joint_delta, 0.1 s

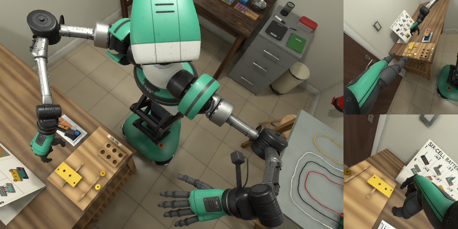R joints 116 45 -115 105 -111 52 -117, 565 -121 985, 1 6 -100, 99 14 2, 38, tips 15 10 124, 16 83 125, 7 43 74, -10 40 66, -21 39 60. L joints 52 96 -7 102 124 -99 -12, 342 387 1222, -17 -9 -98, -79 61 8, 49, tips 69 -87 87, 34 -146 93, 6 -157 98, -23 -147 95, -49 -123 82. Torso joints 261. Base. Camera 439 268 1798, -39 -15 -91, -62 77 14

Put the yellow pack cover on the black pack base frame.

R463399511403504492538499t500500500i500500500m500500500r500500500l499500499 L500500499500501501500501t500499500m499500500r500499498l501499501 B500500500
